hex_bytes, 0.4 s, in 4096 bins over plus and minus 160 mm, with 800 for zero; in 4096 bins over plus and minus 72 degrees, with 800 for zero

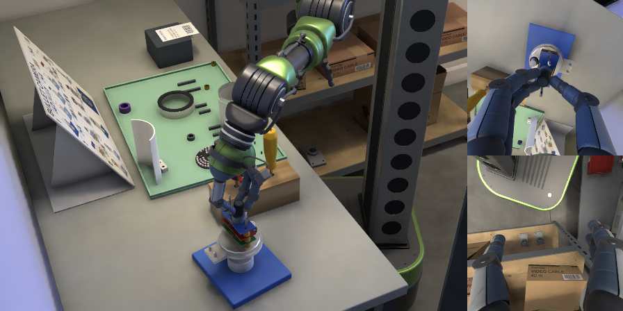R 210 1246 1881, -6 99 -15, -91 -12 -39, 126, tips 0 -75 146, 12 74 147, -12 74 147. L -32 860 909, 3 100 2, -76 4 -65, 13, tips 0 15 146, 12 -16 147, -12 -14 147. Base. Camera 1902, -3 63 77, 100 4 0

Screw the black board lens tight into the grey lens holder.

8008008008008008000008008008008008008008008008007F27EC80D80781BB15E348008388058007CB8078007CA7FF800800800
